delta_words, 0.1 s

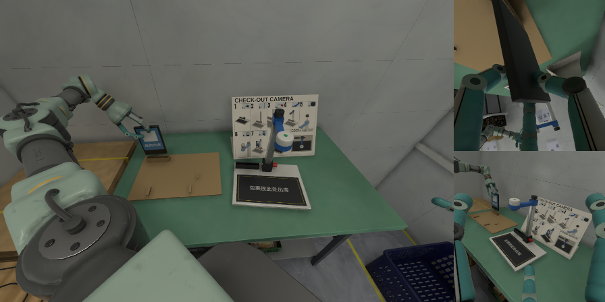R 467 250 188, -70 -9 71, 64 35 68, 142, tips 0 -82 147, 71 41 147, -71 41 147. L -351 410 595, 59 80 5, -8 0 100, 24, tips 0 11 146, 21 -13 147, -22 -12 147. Base. Head 41 41. Camera 597, 0 66 75, 100 0 0

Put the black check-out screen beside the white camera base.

R right 0t500500500m500500500 L up 1 tipaway 0 close 15t500490495i497507498m501506498 B500500500 E500500
